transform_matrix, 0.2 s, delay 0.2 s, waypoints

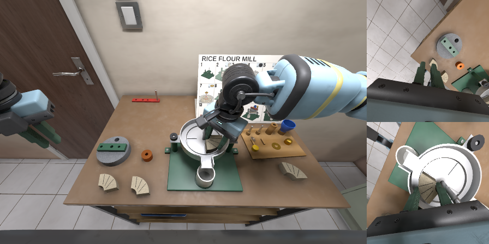R 433 -102 116, -1 8 -100, 69 72 5, 40. L 375 339 201, 0 0 -100, 51 -86 0, 15. Base. Head 0 47. Camera 183 0 475, 68 0 -73, 0 -100 0
right matrix: -0.723 0.690 -0.011 0.433 0.687 0.722 0.082 -0.102 0.065 0.052 -0.997 0.116; gripper: 0.040
left matrix: 0.857 0.515 0.003 0.375 0.515 -0.857 -0.004 0.339 0.001 0.005 -1.000 0.201; gripper: 0.015
base: 0.000 0.000 0.000
head: 0.000 0.819

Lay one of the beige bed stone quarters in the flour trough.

right matrix: -0.724 0.690 -0.008 0.433 0.687 0.722 0.077 -0.102 0.059 0.050 -0.997 0.117; gripper: 0.042
left matrix: 0.857 0.515 0.003 0.376 0.515 -0.857 -0.004 0.339 0.001 0.005 -1.000 0.201
head: -0.001 0.816
